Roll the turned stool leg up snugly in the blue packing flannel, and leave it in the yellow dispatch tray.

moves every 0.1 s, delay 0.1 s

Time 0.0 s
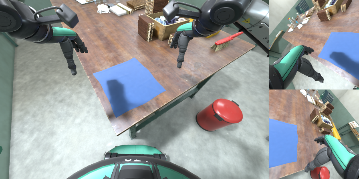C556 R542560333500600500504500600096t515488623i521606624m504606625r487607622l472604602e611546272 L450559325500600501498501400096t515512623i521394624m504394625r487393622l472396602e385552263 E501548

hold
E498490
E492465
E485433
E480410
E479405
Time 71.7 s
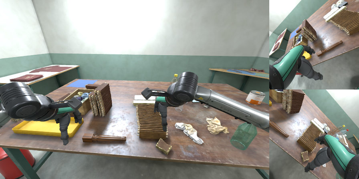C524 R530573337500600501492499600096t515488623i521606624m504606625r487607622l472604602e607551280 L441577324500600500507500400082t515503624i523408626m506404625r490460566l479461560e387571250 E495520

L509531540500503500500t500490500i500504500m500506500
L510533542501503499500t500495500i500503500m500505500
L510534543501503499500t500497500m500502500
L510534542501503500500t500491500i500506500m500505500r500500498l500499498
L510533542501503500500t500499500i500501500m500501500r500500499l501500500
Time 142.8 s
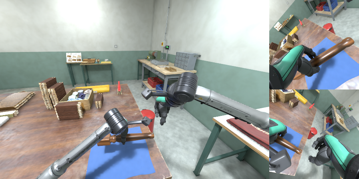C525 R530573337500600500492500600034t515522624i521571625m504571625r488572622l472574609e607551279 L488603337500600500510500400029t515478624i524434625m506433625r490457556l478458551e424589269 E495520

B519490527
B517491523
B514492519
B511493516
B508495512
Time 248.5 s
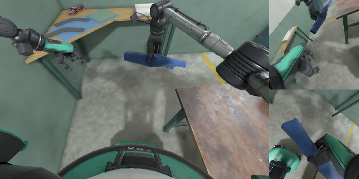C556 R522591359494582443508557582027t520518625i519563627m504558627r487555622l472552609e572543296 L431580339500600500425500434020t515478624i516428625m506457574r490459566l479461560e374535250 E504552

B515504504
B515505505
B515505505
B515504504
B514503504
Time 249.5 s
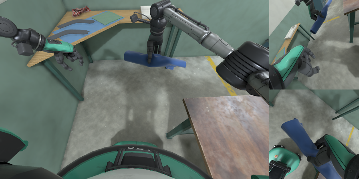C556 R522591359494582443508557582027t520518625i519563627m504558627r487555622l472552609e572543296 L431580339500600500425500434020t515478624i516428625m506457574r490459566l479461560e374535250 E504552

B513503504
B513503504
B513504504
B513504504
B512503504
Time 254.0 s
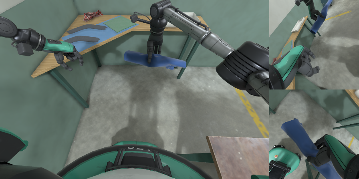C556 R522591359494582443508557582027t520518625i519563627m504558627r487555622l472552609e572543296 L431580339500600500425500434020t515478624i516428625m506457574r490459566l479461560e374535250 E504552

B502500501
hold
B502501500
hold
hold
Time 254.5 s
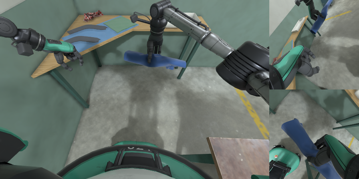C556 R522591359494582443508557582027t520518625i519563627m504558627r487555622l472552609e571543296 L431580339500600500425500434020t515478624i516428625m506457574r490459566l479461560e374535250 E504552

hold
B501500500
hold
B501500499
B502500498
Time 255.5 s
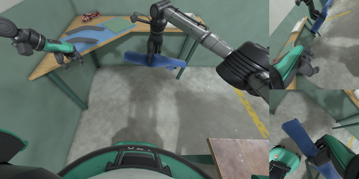C556 R522591359495582443508557582027t520518625i519563627m504558627r487555622l472552609e572543297 L431580339500600500425500434020t515478624i516428625m506457574r490459566l479461560e374535250 E504552

B509501490
B509500489
B510500488
B511501488
B511501489
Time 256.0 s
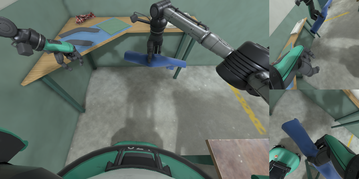C556 R522591359495582443508557582027t520518625i519563627m504558627r487555622l472552609e572543297 L431580339500600500425500434020t515478624i516428625m506457574r490459566l479461560e374535250 E504552

B510500489
B509500489
B509500490
B508500492
B506500493
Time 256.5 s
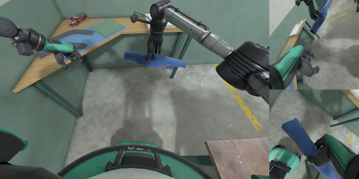C556 R522591359494582443508557582027t520518625i519563627m504558627r487555622l472552609e572543296 L431580339500600500425500434020t515478624i516428625m506457574r490459566l479461560e374535250 E504552

B505501494
B504501495
hold
hold
B501500499
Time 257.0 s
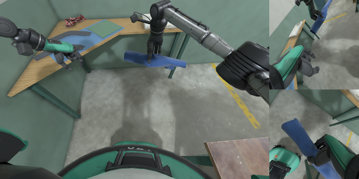C556 R522591359495582443508557582027t520518625i519563627m504558627r487555622l472552609e572543296 L431580339500600500425500434020t515478624i516428625m506457574r490459566l479461560e374535250 E504552

B503500497
B504500496
B505500494
B507500493
B508500492
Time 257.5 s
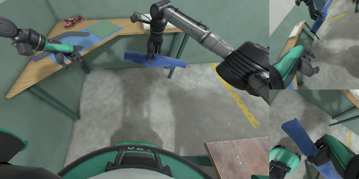C556 R522591359495582443508557582027t520518625i519563627m504558627r487555622l472552609e572543296 L431580339500600500425500434020t515478624i516428625m506457574r490459566l479461560e374535250 E504552

B508500490
B509500489
B510501489
B511501489
B511500488
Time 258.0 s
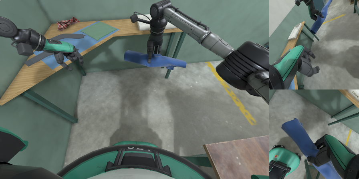C556 R522591359494582443508557582027t520518625i519563627m504558627r487555622l472552609e572543297 L431580339500600500425500434020t515478624i516428625m506457574r490459566l479461560e374535250 E504552

B510500488
B509501489
B509501490
B509500491
B508500492
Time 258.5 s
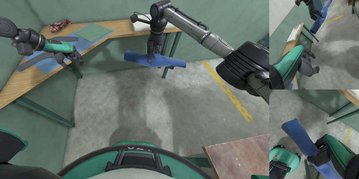C556 R522591359494582443508557582027t520518625i519563627m504558627r487555622l472552609e572543296 L431580339500600500425500434020t515478624i516428625m506457574r490459566l479461560e374535250 E504552

B506500493
B505500494
B503500496
B502500498
hold
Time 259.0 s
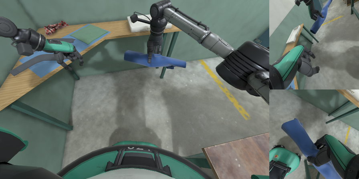C556 R522591359494582443508557582027t520518625i519563627m504558627r487555622l472552609e572543296 L431580339500600500425500434020t515478624i516428625m506457574r490459566l479461560e374535250 E504552

B501500498
B502500497
B504500496
B506501494
B507501492
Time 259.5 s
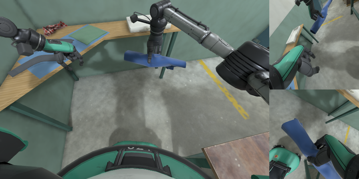C556 R522591359495582443508557582027t520518625i519563627m504558627r487555622l472552609e572543297 L431580339500600500425500434020t515478624i516428625m506457574r490459566l479461560e374535250 E504552

B508500491
B509500490
B509500489
B510500489
B511501489
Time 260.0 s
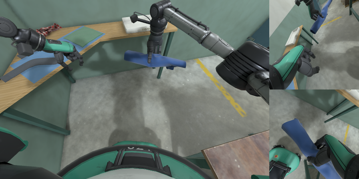C556 R522591359494582443508557582027t520518625i519563627m504558627r487555622l472552609e572543296 L431580339500600500425500434020t515478624i516428625m506457574r490459566l479461560e374535250 E504552

B511501488
B510500488
B510500489
B509501490
B508501491
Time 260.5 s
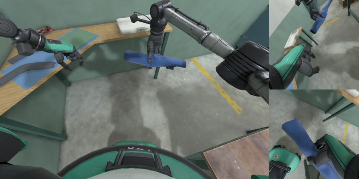C556 R522591359495582443508557582027t520518625i519563627m504558627r487555622l472552609e572543296 L431580339500600500425500434020t515478624i516428625m506457574r490459566l479461560e374535250 E504552

B507500491
B507500493
B505500494
B504500496
B502500497
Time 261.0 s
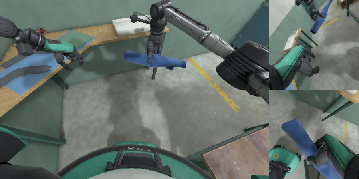C556 R522591359494582443508557582027t520518625i519563627m504558627r487555622l472552609e572543296 L431580339500600500425500434020t515478624i516428625m506457574r490459566l479461560e374535250 E504552

hold
B501500499
B503500498
B504500496
B505500494
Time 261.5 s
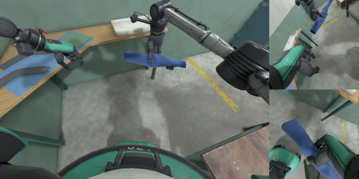C556 R522591359495582443508557582027t520518625i519563627m504558627r487555622l472552609e572543297 L431580339500600500425500434020t515478624i516428625m506457574r490459566l479461560e374535251 E504552

B506500493
B508501492
B509501490
B509500489
B509500489
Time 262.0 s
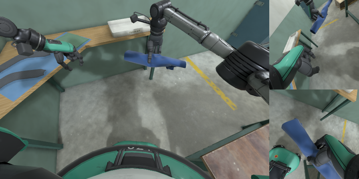C556 R522591359495582443508557582027t520518625i519563627m504558627r487555622l472552609e572543297 L431580339500600500425500434020t515478624i516428625m506457574r490459566l479461560e374535250 E504552

B510501489
B511501488
B511500488
B510500489
B509500490
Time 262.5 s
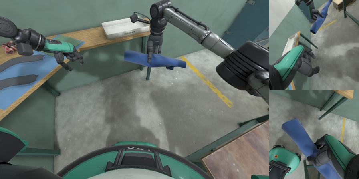C556 R522591359495582443508557582027t520518625i519563627m504558627r487555622l472552609e572543296 L431580339500600500425500434020t515478624i516428625m506457574r490459566l479461560e375535250 E504552

B509500490
B508500491
B507501492
B505501494
B504500496
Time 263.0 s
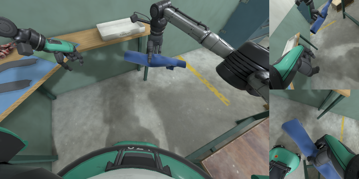C556 R522591359494582443508557582027t520518625i519563627m504558627r487555622l472552609e572543296 L431580339500600500425500434020t515478624i516428625m506457574r490459566l479461560e374535250 E504552

B503500497
hold
B501500499
B502500498
B503500496
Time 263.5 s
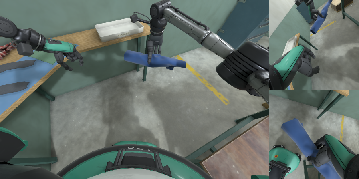C556 R522591359494582443508557582027t520518625i519563627m504558627r487555622l472552609e572543296 L431580339500600500425500434020t515478624i516428625m506457574r490459566l479461560e374535250 E504552

B504500495
B506500493
B508500491
B509500491
B509501490
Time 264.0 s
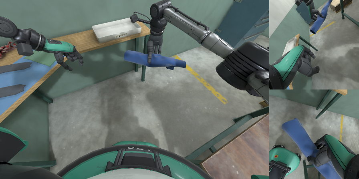C556 R522591359495582443508557582027t520518625i519563627m504558627r487555622l472552609e572543297 L431580339500600500425500434020t515478624i516428625m506457574r490459566l479461560e374535250 E504552

B510501489
B510500488
B510500488
B510501489
B510501489
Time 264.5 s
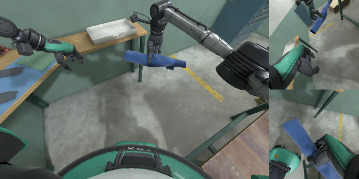C556 R522591359495582443508557582027t520518625i519563627m504558627r487555622l472552609e572543296 L431580339500600500425500434020t515478624i516428625m506457574r490459566l479461560e374535250 E504552

B509500489
B509500490
B508500492
B507500493
B505500494
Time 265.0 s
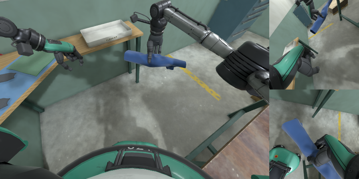C556 R522591359494582443508557582027t520518625i519563627m504558627r487555622l472552609e572543296 L431580339500600500425500434020t515478624i516428625m506457574r490459566l479461560e374535250 E504552

B504501496
B502500498
hold
B501500499
B502501497
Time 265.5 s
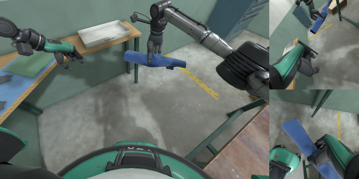C556 R522591359495582443508557582027t520518625i519563627m504558627r487555622l472552609e572543296 L431580339500600500425500434020t515478624i516428625m506457574r490459566l479461560e375535250 E504552

B504500495
B505500494
B507500493
B508501492
B508500491
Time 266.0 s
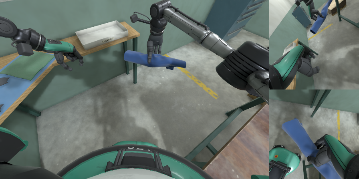C556 R522591359495582443508557582027t520518625i519563627m504558627r487555622l472552609e572543296 L431580339500600500425500434020t515478624i516428625m506457574r490459566l479461560e374535250 E504552

B509500489
B510500488
B510501488
B510501489
B511501489
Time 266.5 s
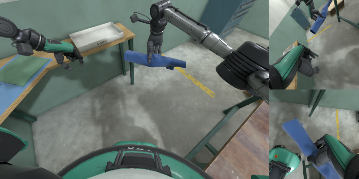C556 R522591359494582443508557582027t520518625i519563627m504558627r487555622l472552609e572543296 L431580339500600500425500434020t515478624i516428625m506457574r490459566l479461560e374535250 E504552

B510500489
B509500489
B509500490
B508500491
B507500493
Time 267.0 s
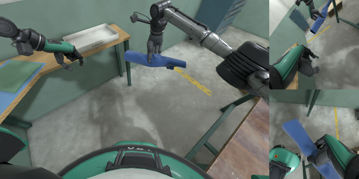C556 R522591359494582443508557582027t520518625i519563627m504558627r487555622l472552609e572543296 L431580339500600500425500434020t515478624i516428625m506457574r490459566l479461560e374535250 E504552

B505501494
B504501496
B502500497
hold
B501500499
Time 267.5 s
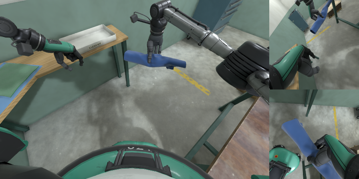C556 R522591359495582443508557582027t520518625i519563627m504558627r487555622l472551609e572543296 L431580339500600500425500434020t515478624i516428625m506457574r490459566l479461560e375535250 E504552

B503500498
B504500496
B505500494
B506500493
B507500492
